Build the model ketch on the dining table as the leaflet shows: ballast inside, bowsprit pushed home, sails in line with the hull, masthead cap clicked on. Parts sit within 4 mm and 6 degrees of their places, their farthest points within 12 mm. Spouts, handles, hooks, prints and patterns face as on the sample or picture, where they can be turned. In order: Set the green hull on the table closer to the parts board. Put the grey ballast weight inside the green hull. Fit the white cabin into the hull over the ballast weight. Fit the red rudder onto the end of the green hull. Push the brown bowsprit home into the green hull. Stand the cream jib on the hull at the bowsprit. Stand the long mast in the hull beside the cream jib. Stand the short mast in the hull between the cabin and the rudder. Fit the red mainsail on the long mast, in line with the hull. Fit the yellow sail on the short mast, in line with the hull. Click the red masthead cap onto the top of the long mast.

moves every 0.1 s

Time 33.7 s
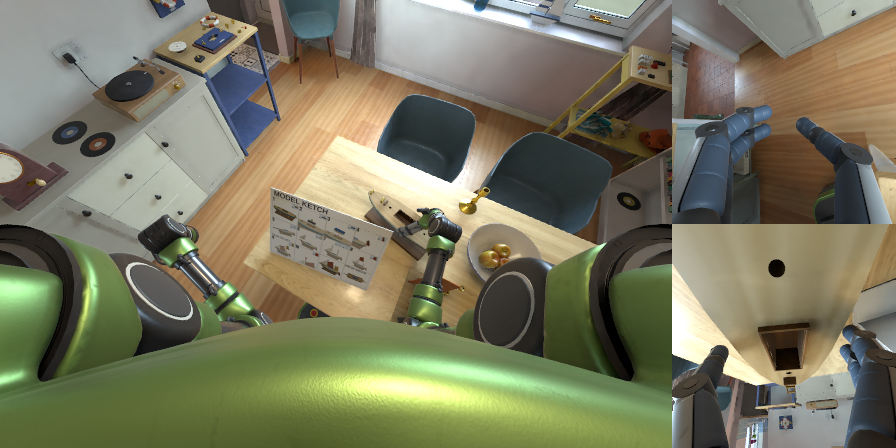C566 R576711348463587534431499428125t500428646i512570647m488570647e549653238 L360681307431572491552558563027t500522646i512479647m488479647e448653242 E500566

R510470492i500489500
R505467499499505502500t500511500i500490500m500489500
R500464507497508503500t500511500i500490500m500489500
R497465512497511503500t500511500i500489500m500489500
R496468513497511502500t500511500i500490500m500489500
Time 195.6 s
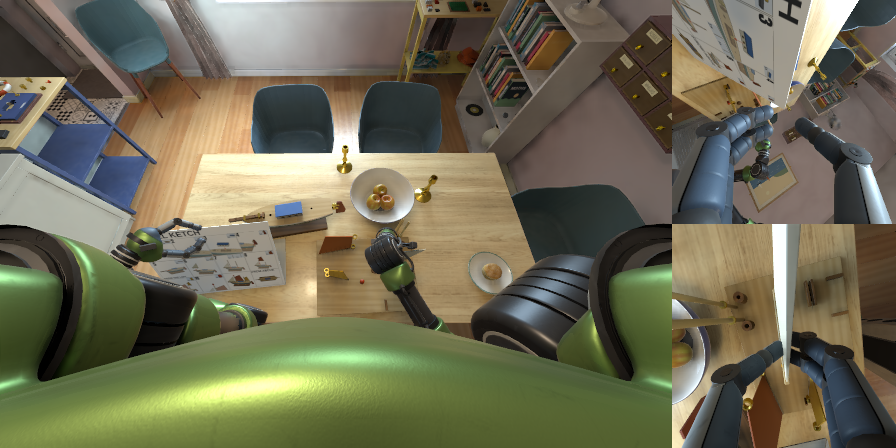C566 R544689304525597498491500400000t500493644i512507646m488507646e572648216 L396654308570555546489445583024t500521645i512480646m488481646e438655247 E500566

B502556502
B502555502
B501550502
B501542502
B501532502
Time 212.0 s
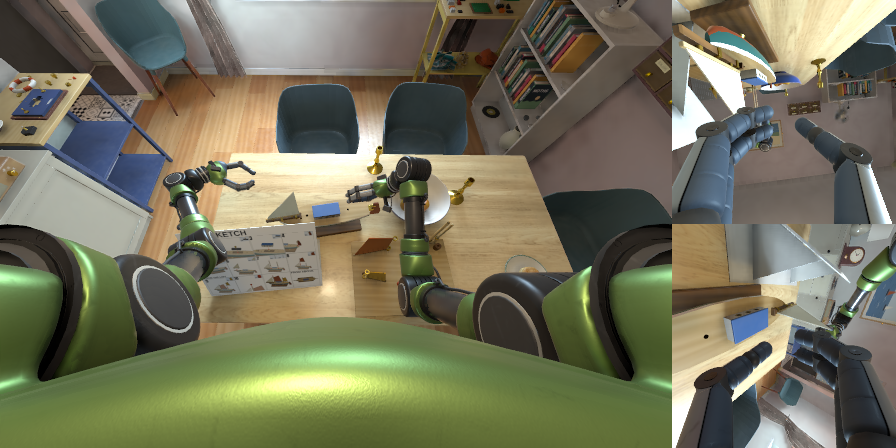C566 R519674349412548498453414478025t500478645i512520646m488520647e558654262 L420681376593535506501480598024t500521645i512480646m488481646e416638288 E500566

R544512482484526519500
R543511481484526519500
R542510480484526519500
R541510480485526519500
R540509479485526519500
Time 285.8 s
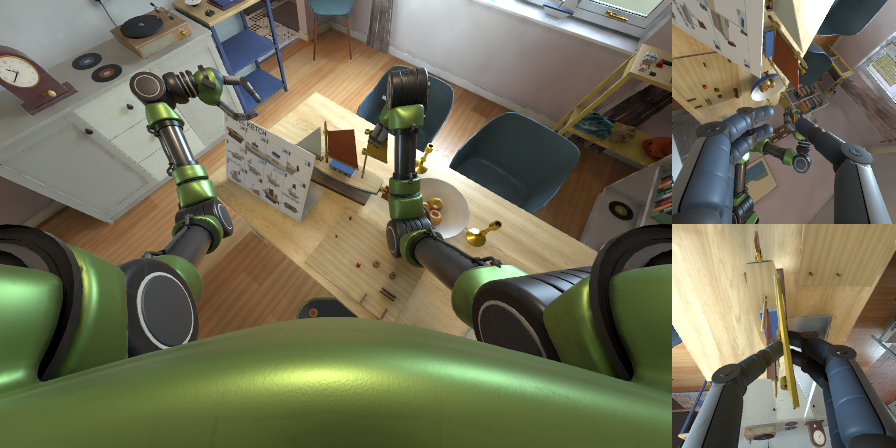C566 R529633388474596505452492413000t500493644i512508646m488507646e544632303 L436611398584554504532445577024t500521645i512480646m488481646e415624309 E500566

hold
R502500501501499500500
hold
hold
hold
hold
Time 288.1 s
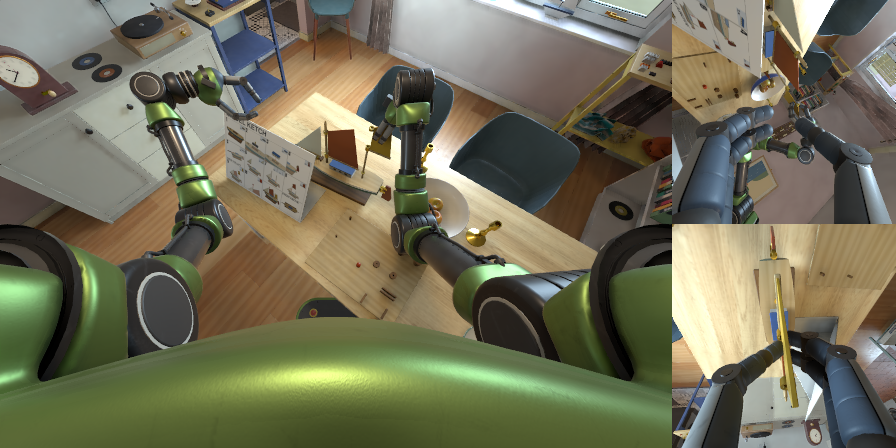C566 R533637395472596505456492411000t500493644i512508646m488507646e547631305 L436611398584554504532445577024t500521645i512480646m488481646e415624309 E500566

hold
R501502498
hold
hold
hold
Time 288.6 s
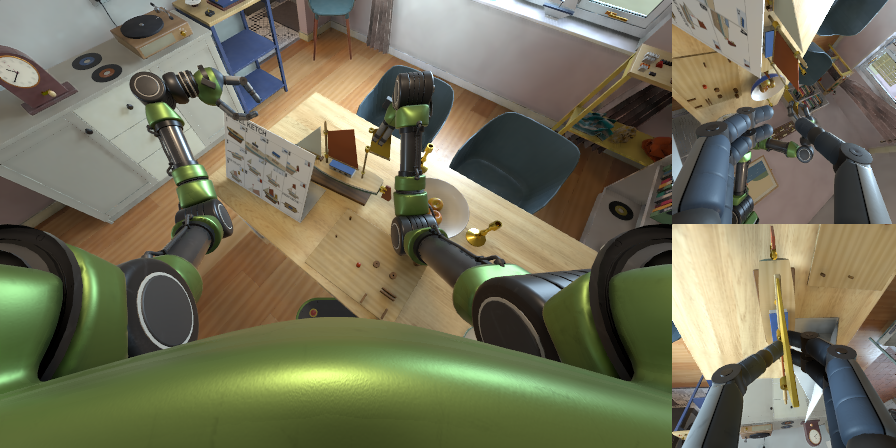C566 R533638395472596505456492411000t500493644i512508646m488507646e547632304 L436611398584554504532445577024t500521645i512480646m488481646e415624309 E500566

R501505499
R500511499
R500520498
R500525498500501500500
R500529498
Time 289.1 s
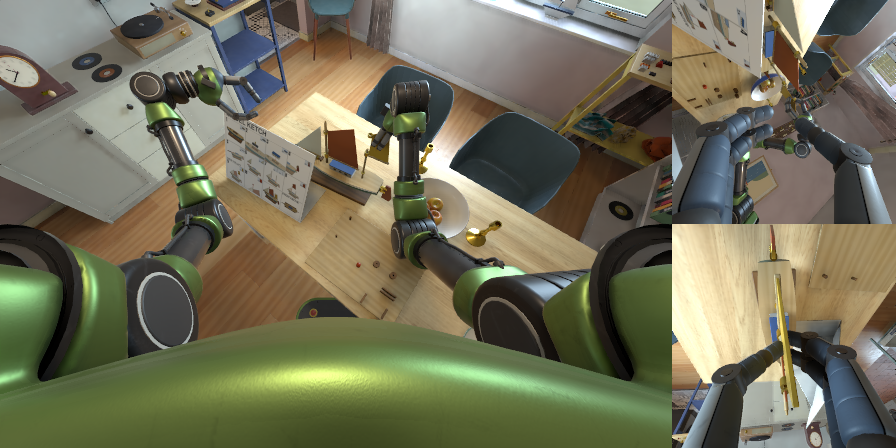C566 R533645395472596505456492411000t500493644i512508646m488507646e547633302 L436611398584554504532445577024t500521645i512480646m488481646e415624309 E500566

R500531498
R500529498
R500526497501500499500
R500520498
R500514498
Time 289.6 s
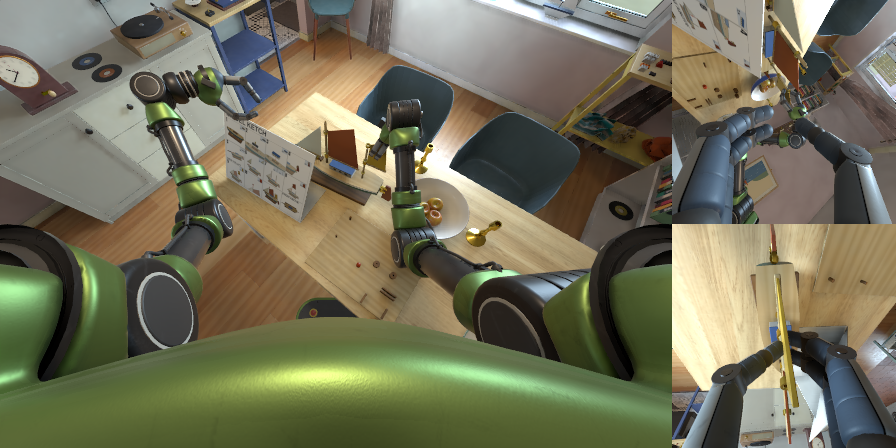C566 R533656395473596506455493411000t500493644i512508646m488507646e547637297 L436611399584554504532445577024t500521645i512480646m488481646e415624309 E500566

R500508498
hold
R501501499
hold
hold
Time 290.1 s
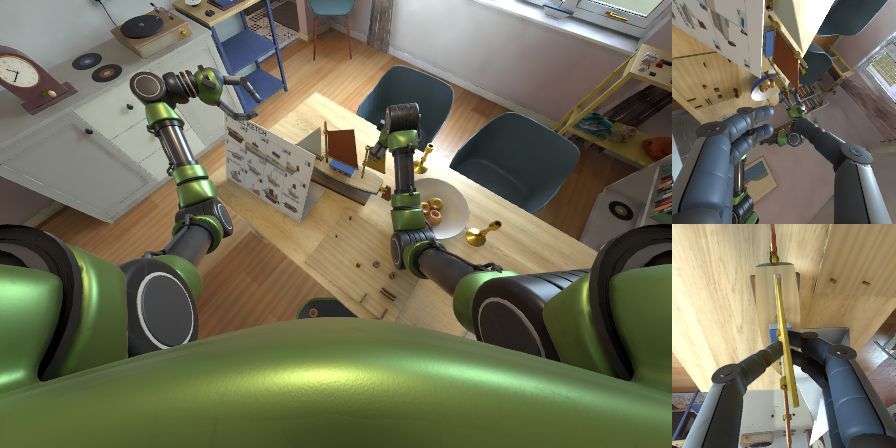C566 R533658394473596506455493411000t500493644i512508646m488507646e547637296 L436611399584554504532445577024t500521645i512480646m488481646e415624309 E500566

hold
R501499499
R501500500500500501500
R501502500
R501503500
R501504500
R500505499
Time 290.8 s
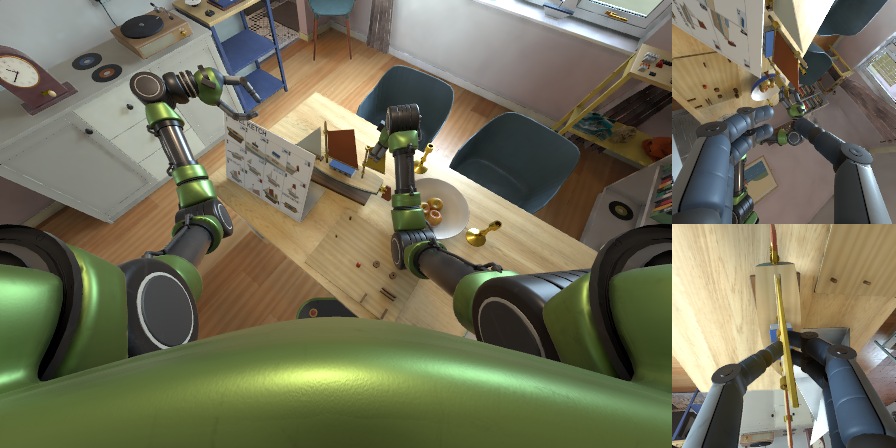C566 R533659395472596506455492411000t500493644i512508646m488507646e547637296 L436611399584554504532445577024t500521645i512480646m488481646e415624309 E500566

R500505499
R500505499
R501504499t500518491i500482490
hold
hold
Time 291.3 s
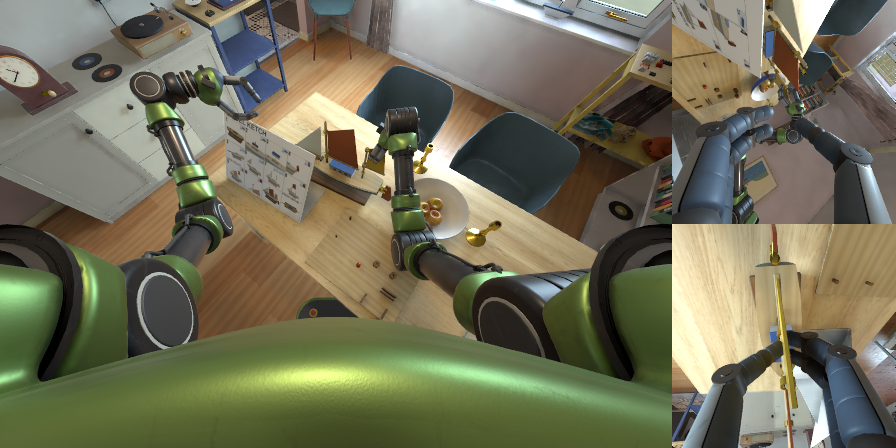C566 R533661395472596506455492411000t500493645i512507645m488507646e547638295 L436611399584554504532445577024t500521645i512480646m488481646e415624309 E500566

hold
hold
R501503498500501501500
R501507497
R502513497500502501500
R502515497501502501500
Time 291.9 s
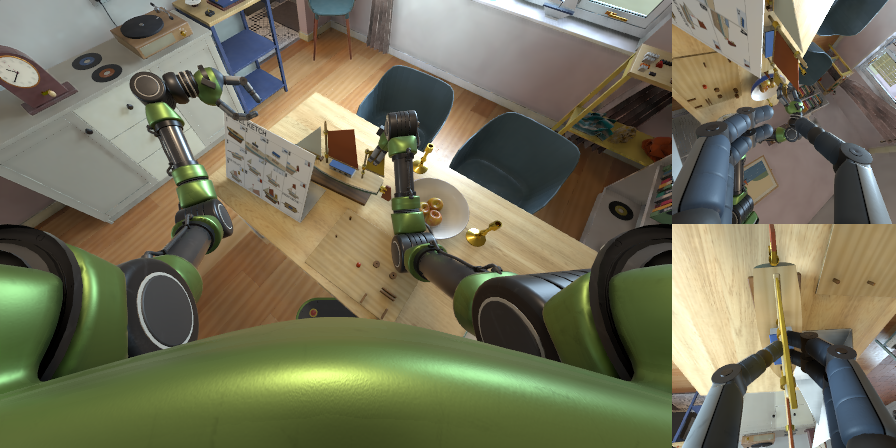C566 R533664395471596506454492412000t500493645i512507645m488507646e547638294 L436611399584554504532445577024t500521645i512480646m488481646e415624309 E500566

R502516497
R502516498500501501500
R501513498
R501510499
hold
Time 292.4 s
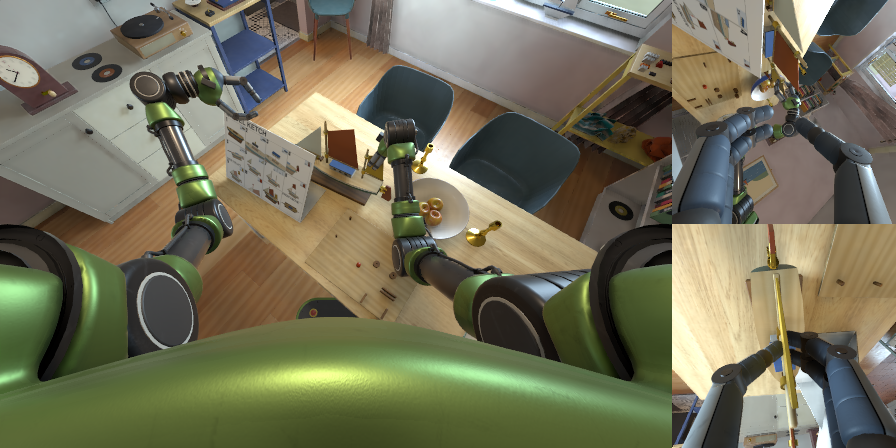C566 R533670394471595507453492412000t500493645i512507645m488507646e548640292 L436611399584554504532445577024t500521645i512480646m488481646e415624309 E500566

R501502499
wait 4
R500501499
hold
hold
Rt500514494i500487494m500485493
Rt500505498i500495498m500495498
Rt500499500i500501500m500501500
Rt500498500i500502500m500502500
Rt500497500i500503500m500503500
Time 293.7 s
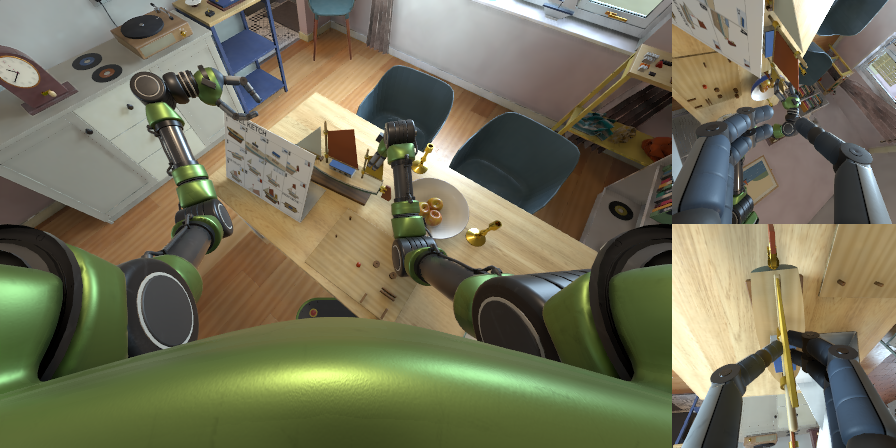C566 R533670395471595507453492412001t500491645i512509646m488509646e548640292 L436611399584554504532445577024t500521645i512480646m488481646e415624309 E500566

Rt500496500i500504500m500504500
Rt500491500i500507500m500507500
Rt500493500
Ri500504500
hold
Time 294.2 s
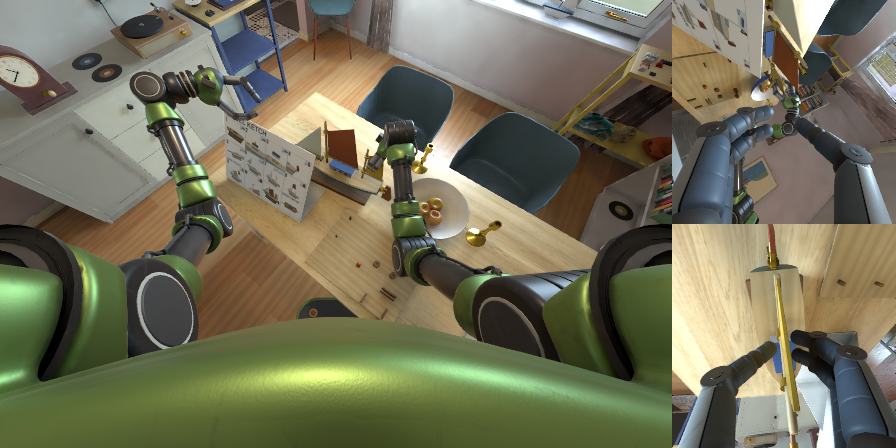C566 R533671394471595507453492412015t500483645i512516646m488516646e548640292 L436611399584554504532445577024t500521645i512480646m488481646e415624309 E500566

Ri500500501
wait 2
R502492498
R505483496
R508472495
R510463493
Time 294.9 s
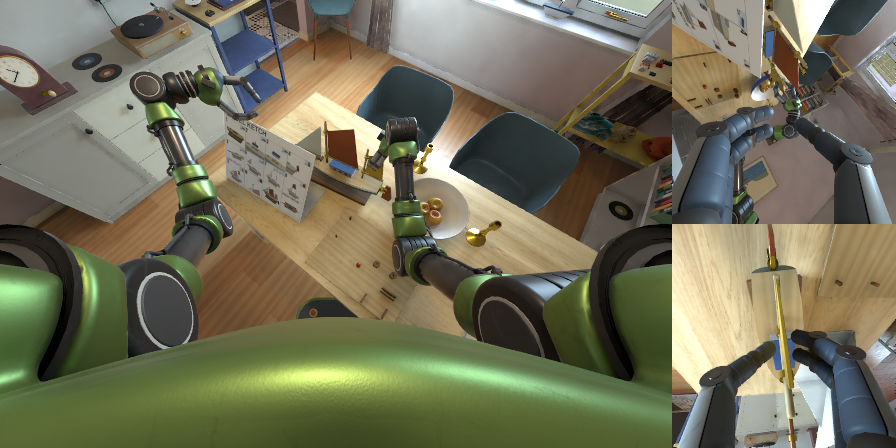C566 R534666394471595507453492412016t500483645i512516647m488516646e548639292 L436611399584554504532445577024t500521645i512480646m488481646e415624309 E500566

R512457492
R513454492t500495500i500505500m500505500
R512452490t500493500i500507500m500507500
R509455485501499499500
R500468470501497496500
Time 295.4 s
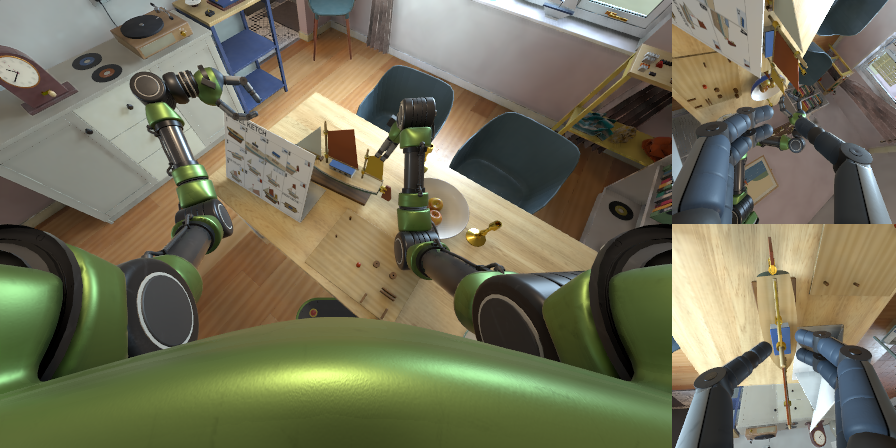C566 R538648390471595507453492412027t500477645i512521647m488522646e549638296 L436611399584554504532445577024t500521645i512480646m488481646e415624309 E500566

R491485454502494494500
R483504443501493493500
R480519439501493493500
R481529440500494493500
R482536442499495493500
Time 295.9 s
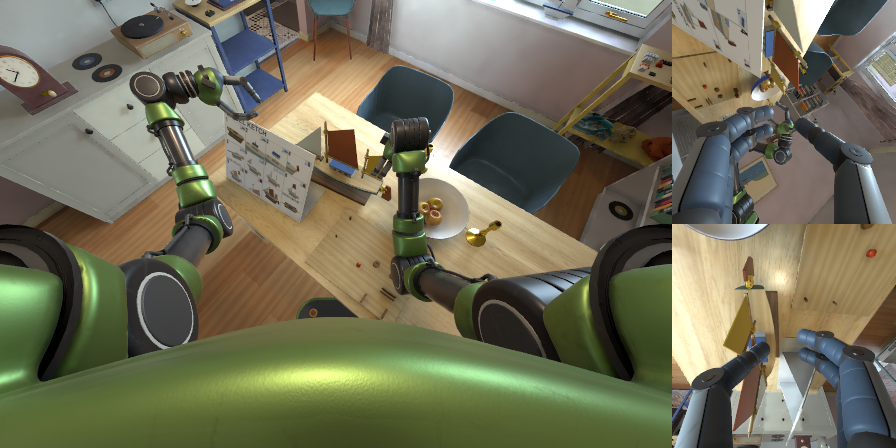C566 R533650370479598507460498408030t500476645i512523647m488523646e547645279 L436611398584554504532445577024t500521645i512480646m488481646e415624309 E500566

R484539444498495493500
R484541445498495494500
R485543445499495494500
R486543445499495494500
R487544445499494495500
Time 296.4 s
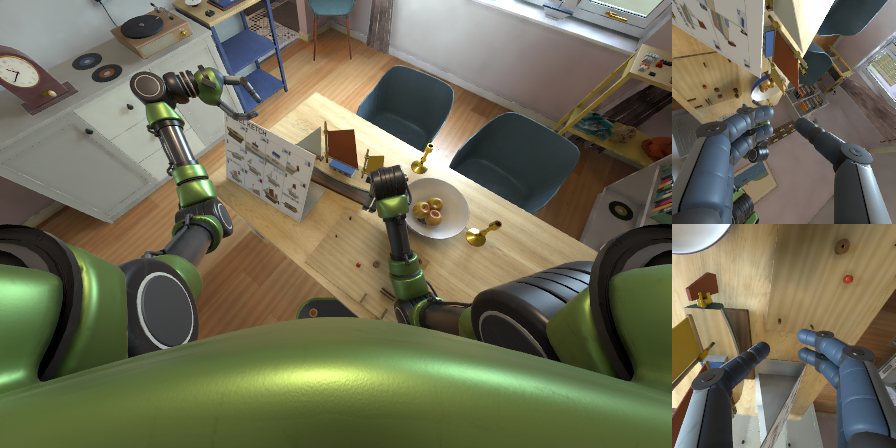C566 R526667347488599505466500406030t500476645i512523647m488523646e550650254 L436611399584554504532445577024t500521645i512480646m488481646e415624309 E500566

R488544446499493495500
R490545447499493495500
R491546447499493495500
R492548448499492496500
R493549449499492496500
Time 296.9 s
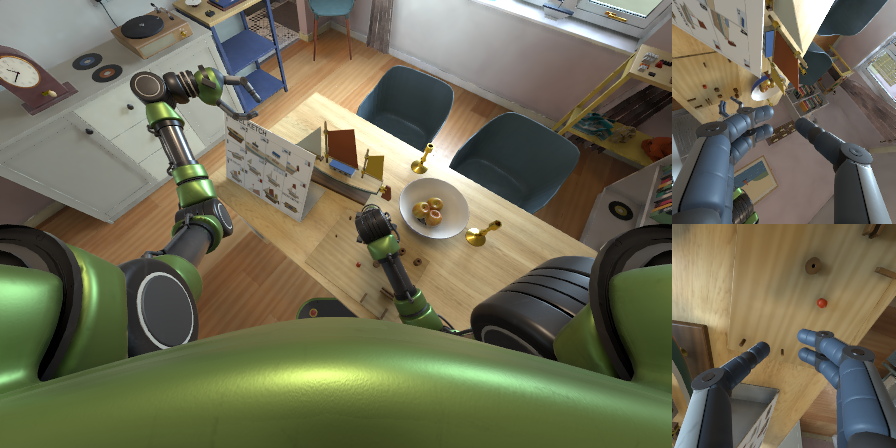C566 R521685326495600502476501403030t500476645i512523647m488523646e560648233 L436611399584554504532445577024t500521645i512480646m488481646e415624310 E500566

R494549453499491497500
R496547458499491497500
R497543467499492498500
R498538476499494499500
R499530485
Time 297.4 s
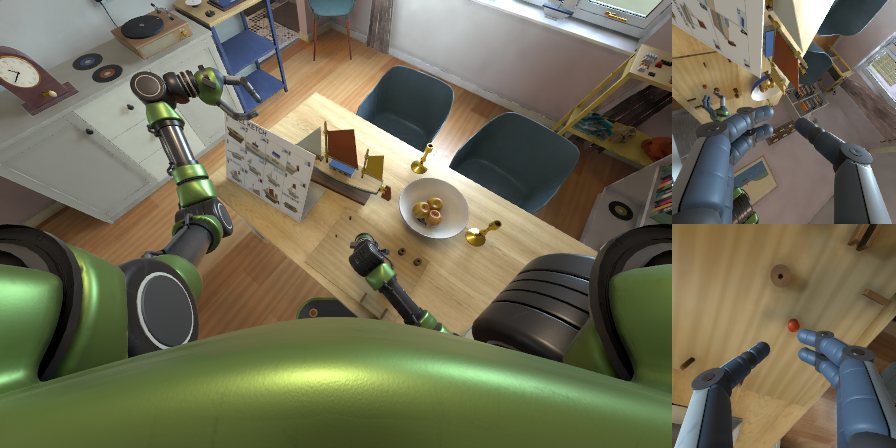C566 R519704311500600501487501401030t500476645i512523647m488523646e571645225 L436611399584554504532445577024t500521645i512480646m488481646e415623310 E500566

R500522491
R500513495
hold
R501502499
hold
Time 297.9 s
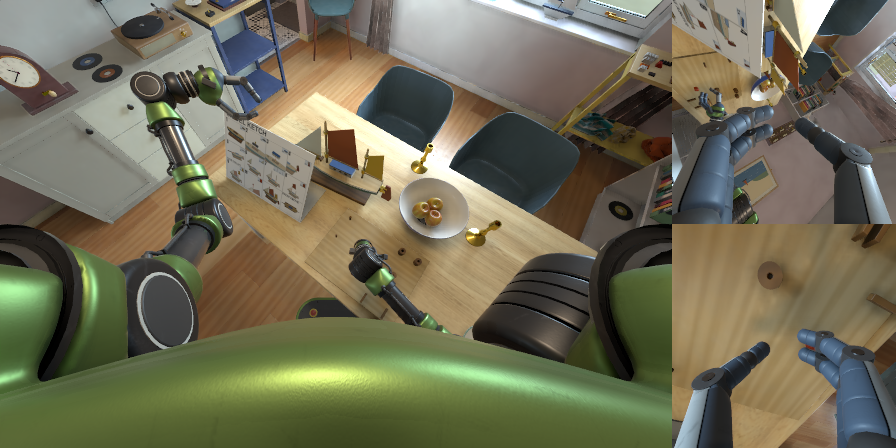C566 R519710308500600500488500401030t500476645i512523647m488523646e572644224 L436611399584554504532445577024t500521645i512480646m488481646e415623310 E500566

hold
hold
R496499494
R492499489
R486499480499500499500
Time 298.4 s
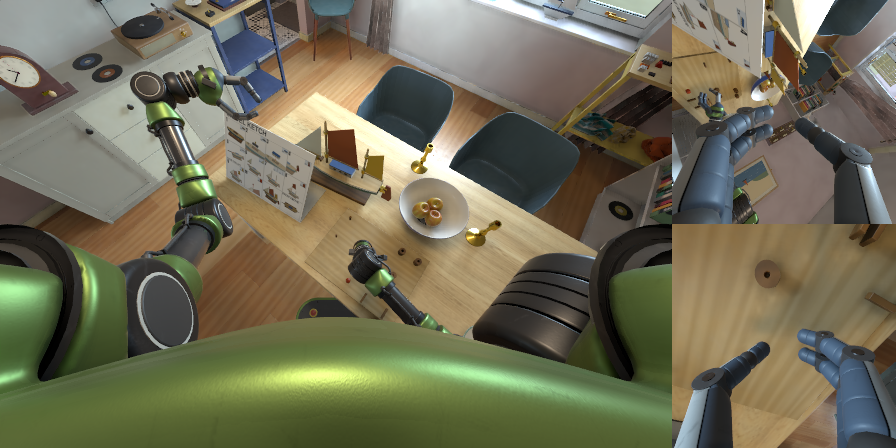C566 R518710307500600500488500401030t500476645i512523647m488523646e573644225 L436611399584554504532445577024t500521645i512480646m488481646e415623310 E500566

R482498473
R480498470
R482498471500500500500
R487500477
R491502483
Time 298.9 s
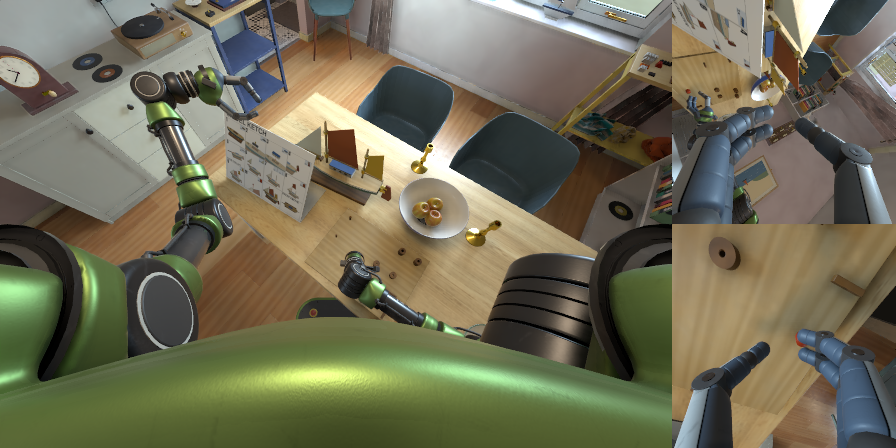C566 R511710297500600500488500401030t500476645i512523647m488523646e579644230 L436611399584554504532445577024t500521645i512480646m488481646e415623310 E500566

hold
R498501495500500500500
hold
hold
hold
R499502496
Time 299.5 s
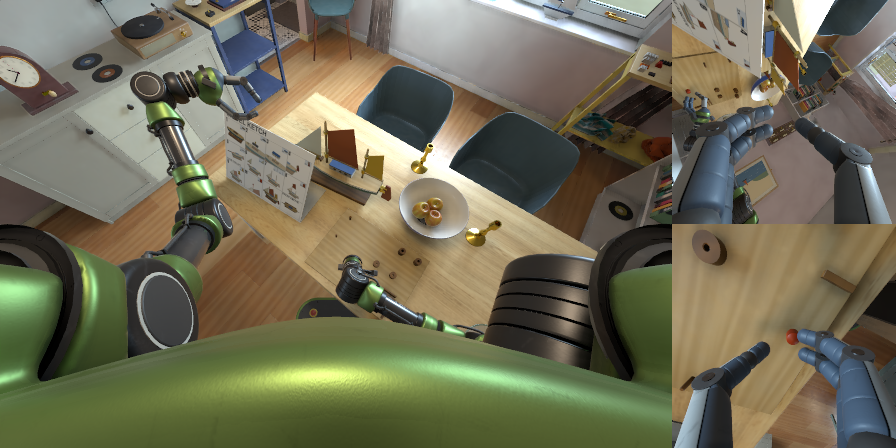C566 R509710295500600500488500401030t500476645i512523647m488523646e580644232 L436611399584554504532445577024t500521645i512480646m488481646e415623310 E500566

R497506494
R496511493
R496514493
R497516495
R499516497
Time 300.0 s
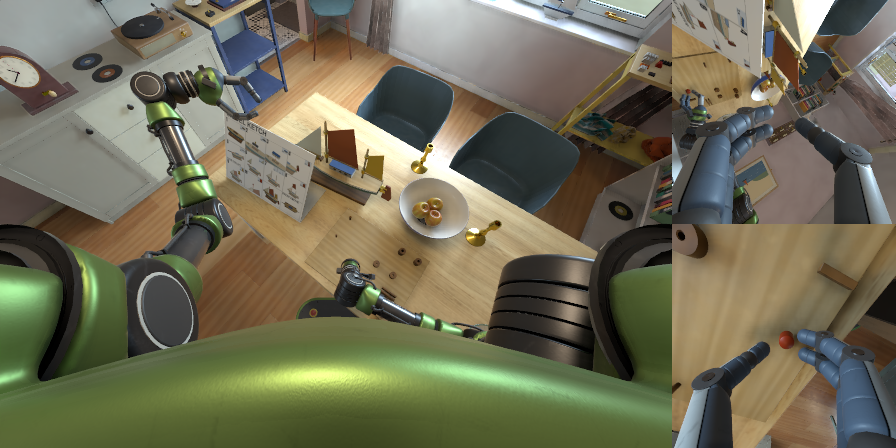C566 R508715292500600500488500401030t500476645i512523647m488523646e580644233 L436611399584554504532445577024t500521645i512480646m488481646e415623310 E500566

R500513498
R500510499
R500506499
hold
hold
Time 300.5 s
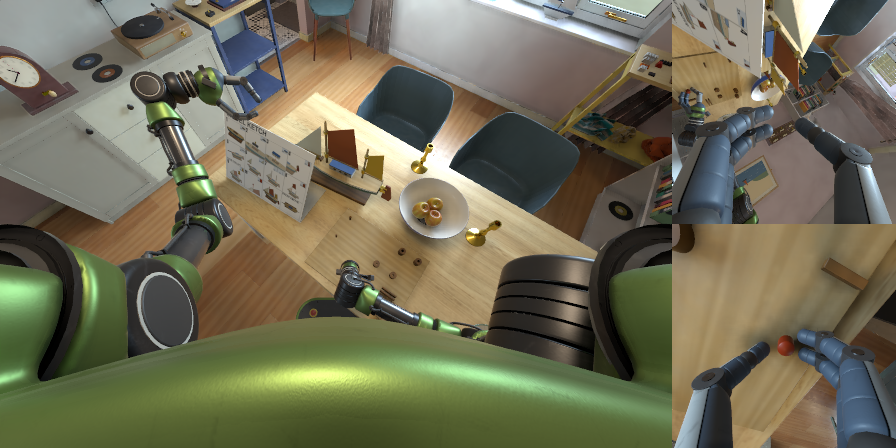C566 R508719292500600500488500401030t500476645i512523647m488523646e579644234 L436611399584554504532445577024t500521645i512480646m488481646e415623310 E500566

R501500499
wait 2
R501500499501500501500
Rt500503500i500495500m500496500
Rt500504500m500495500
Ri500495500
Rt500504500i500494500m500495500
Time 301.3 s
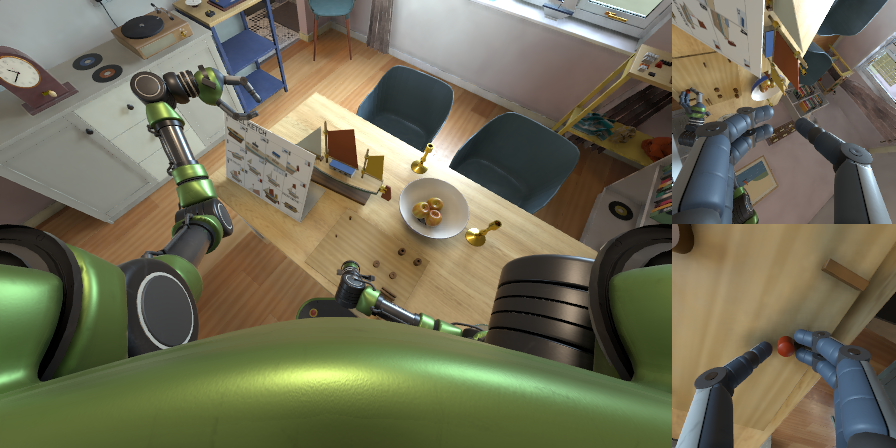C566 R508719292500600501488501401023t500479645i512519647m488519646e580644234 L436611399584554504532445577024t500521645i512480646m488481646e415623310 E500566

Rt500504500i500495500m500495500
Rt500504500i500495500m500495500
Rt500504500i500494500m500495500
Rt500504501i500494500m500495500
Rt500504501i500494500m500495500
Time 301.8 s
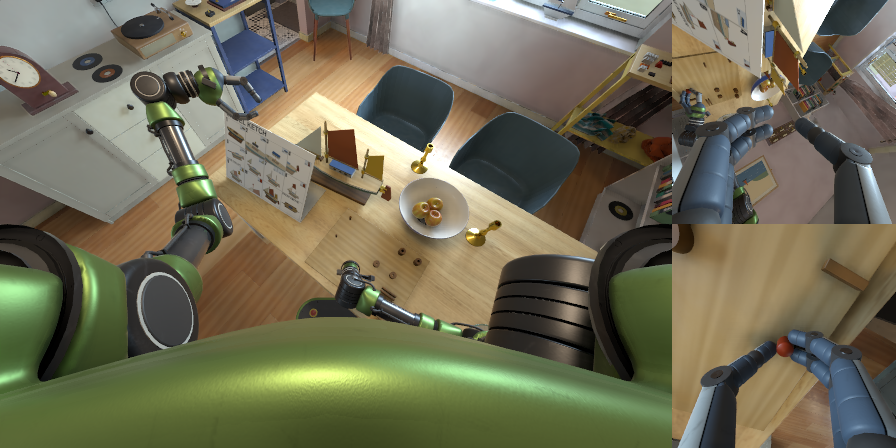C566 R508719292500600501488501401012t500484645i512513647m488513647e580644234 L436611399584554504532445577024t500521645i512480646m488481646e415623310 E500566

Rt500499500i500499500m500498500
Rt500506497i500495498m500496498
Rt500513494i500490495m500491496
Rt500518492i500487494m500488495
Rm500488495
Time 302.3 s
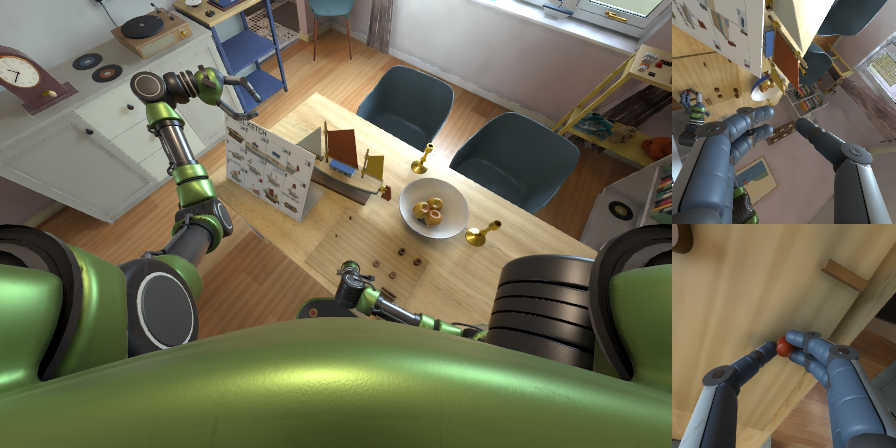C566 R508719292500600501488501401008t500486645i512511646m488511646e580644234 L436611399584554504532445577024t500521645i512480646m488481646e415623310 E500566

Ri500487495m500487495
hold
hold
R501493499i500487494m500487494
R501485500
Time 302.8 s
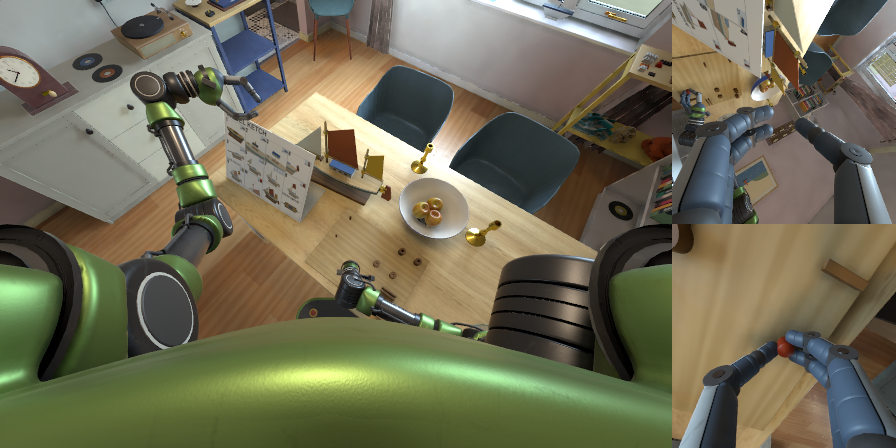C566 R508718292500600501488501401007t500486644i512510647m488511646e580644234 L436611399584554504532445577024t500521645i512480646m488481646e415623310 E500566

R500477501
R499471504
R495465513501501499500
R492459523
R488456536501502498500
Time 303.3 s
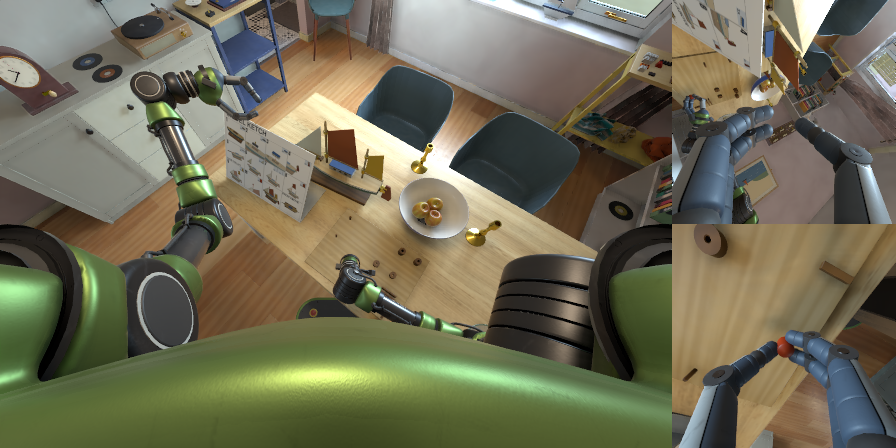C566 R507706296500600501488501401007t500486644i512510646m488511646e578645233 L436611399584554504532445577024t500521645i512480646m488481646e415623310 E500566

R486456545501502498500
R486457552
R486458555500501498500
R487459557
R488460558
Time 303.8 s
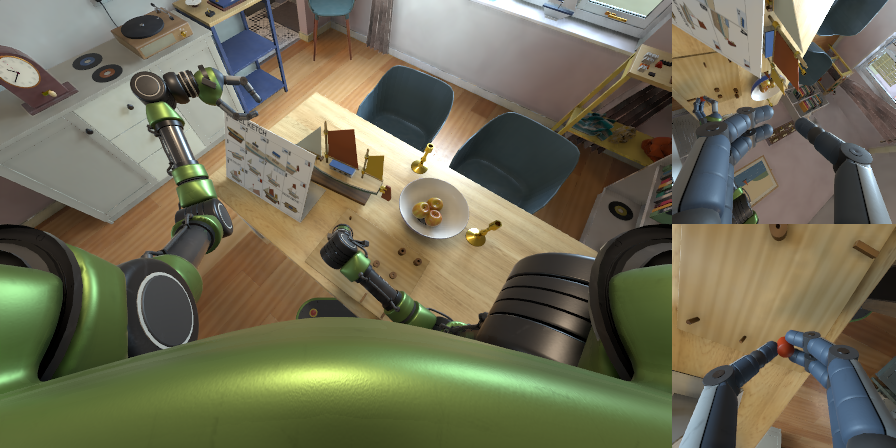C566 R501689317502600501486501401007t500486644i512510646m488511646e560649241 L436611399584554504532445577024t500521645i512480646m488481646e415623310 E500566

R489461559500499499500
R490462559499499499500
R490462559
R491462559499499499500
R492461559499498500500
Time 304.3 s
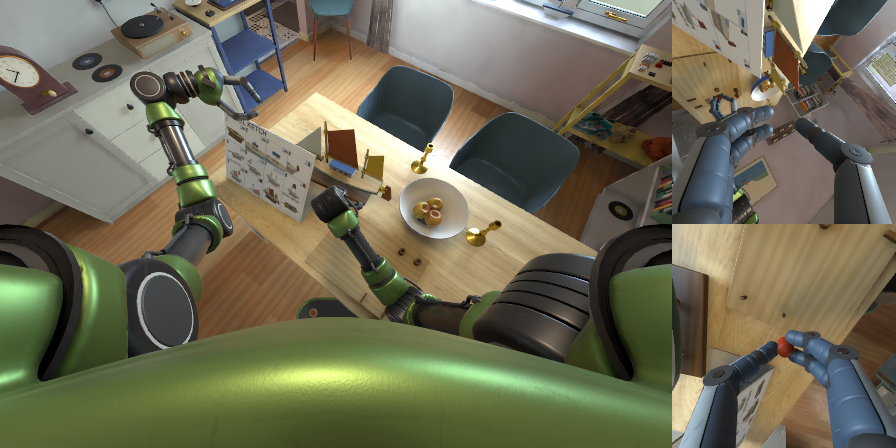C566 R497674341504600499487500401007t500486644i512510646m488511646e542649260 L436611399584554504532445577024t500521645i512480646m488481646e415624310 E500566

R492461559499498500500
R493461559499498500500
R493461559499498500500
R494460559499498500500
R494460559498497500500
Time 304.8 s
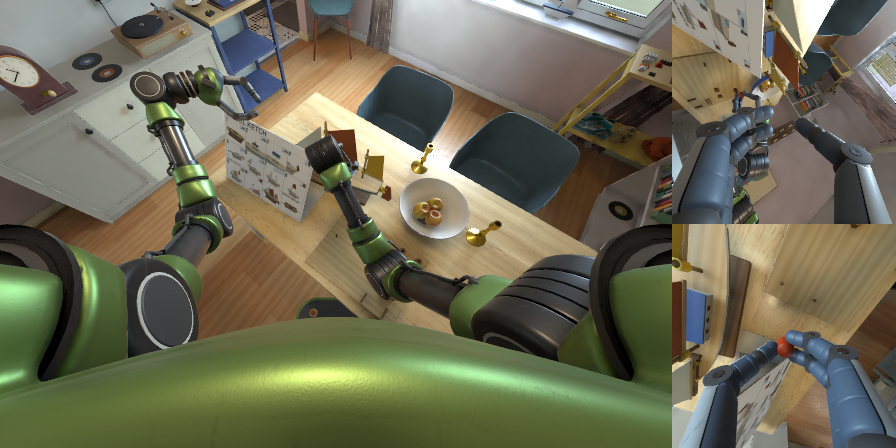C566 R493658366504600497490498401007t500486644i512510646m488511646e530641283 L436611399584554504532445577024t500521645i512480646m488481646e415624309 E500566

R494460559498497500500
R494461559498497501500
R494461559499497501500
R495462560499497501500
R494463560499497502500
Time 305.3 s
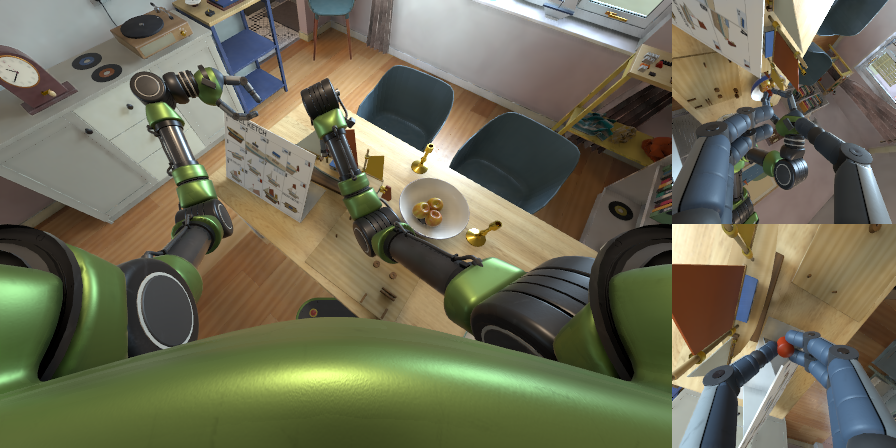C566 R490643390504600494494494400007t500486644i512510646m488511646e522624306 L436611399584554504532445577024t500521645i512480646m488481646e415624309 E500566

R494465561500497502500
R494470560501496503500
R495475557501496504500
R495485548502496504500
R496494539502497504500
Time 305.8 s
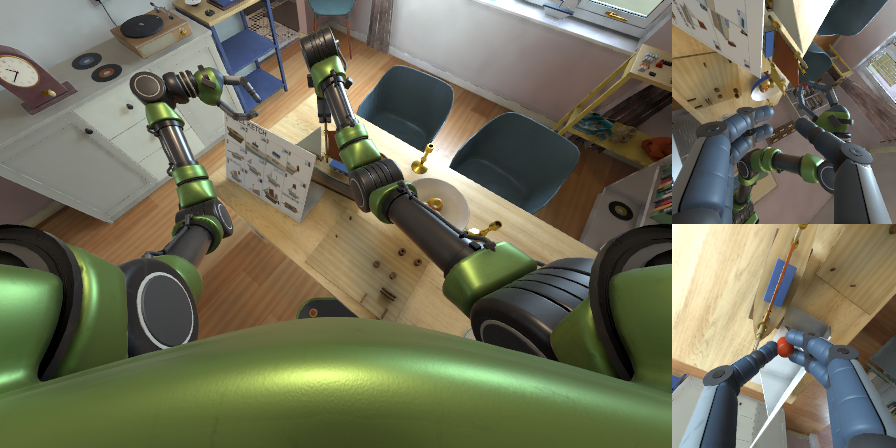C566 R488631414501600493499493400007t500486644i512510646m488511646e519602324 L436611398584554504532445577024t500521645i512480646m488481646e415624309 E500566

R497504525
R499509514502499502500
R500508506
R501505501
hold
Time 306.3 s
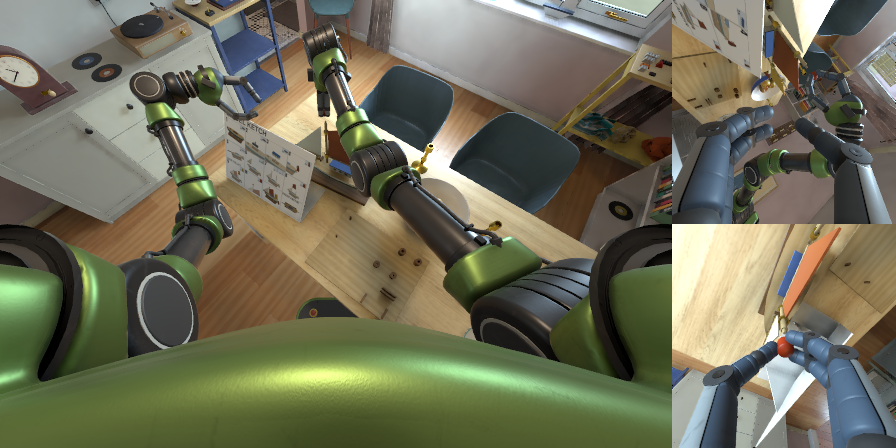C566 R487634422499600495501495400007t500486644i512510646m488511646e519595328 L436611398584554504532445577024t500521645i512480646m488481646e415624309 E500566

hold
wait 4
R502498498t500514494m500487494
hold
hold
hold
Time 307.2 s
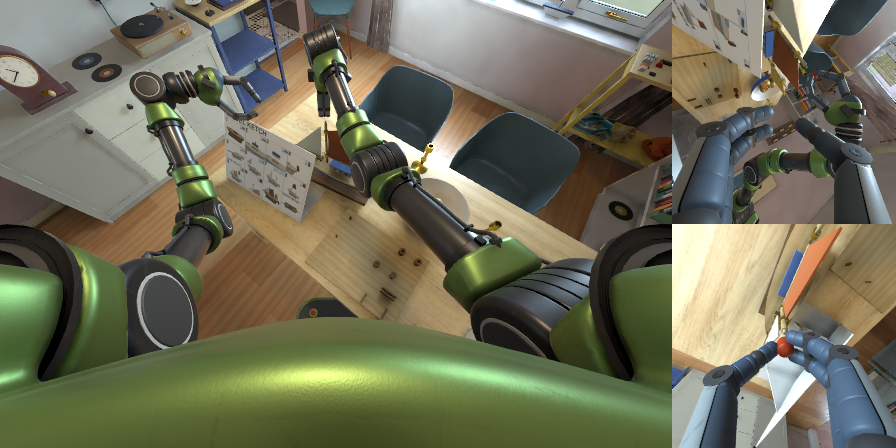C566 R487634422498600495501495400007t500486644i512510646m488511646e519596328 L436611398584554504532445577024t500521645i512480646m488481646e415624309 E500566

R502503498
R502506498500500501500
R503510498499500502500
R503511498
R504510498499500502500
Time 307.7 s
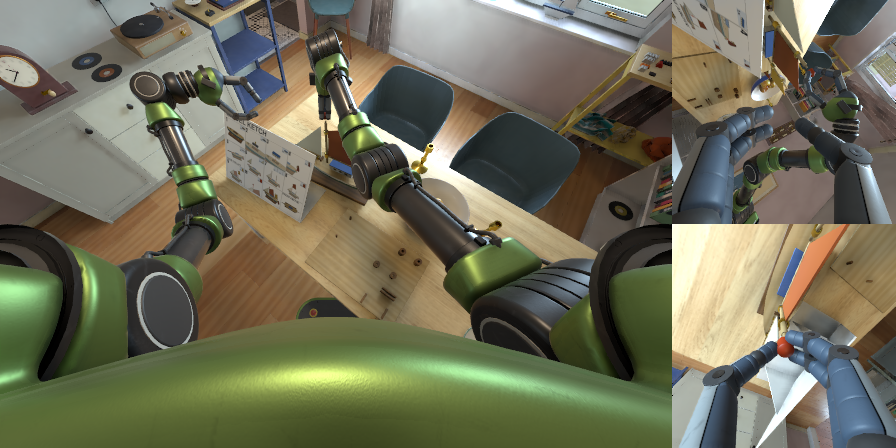C566 R487637422497600494501494400007t500486644i512510646m488511646e520597327 L436611398584554504532445577024t500521645i512480646m488481646e415624309 E500566

R503508498499500501500
hold
hold
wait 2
R501500498
R501502498
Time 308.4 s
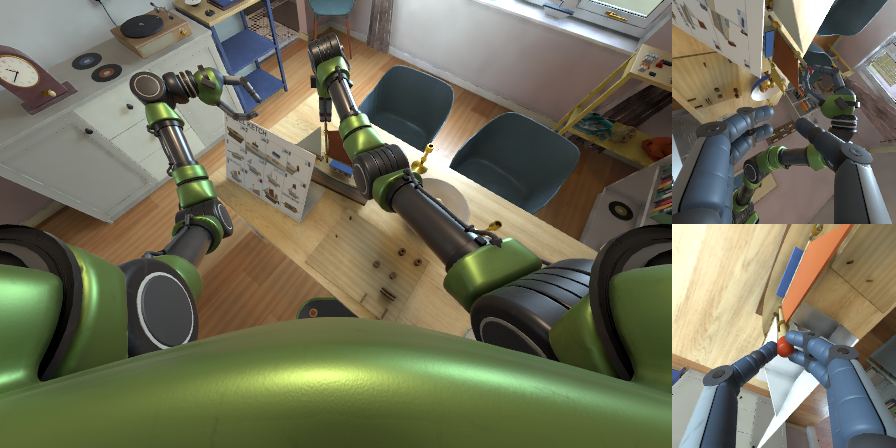C566 R487639422496600493501493400007t500486644i512510646m488511646e521597327 L436611398584554504532445577024t500521645i512480646m488481646e415624309 E500566

R501504498500499501500
R501506498
R501506498
R501506498
R501505498
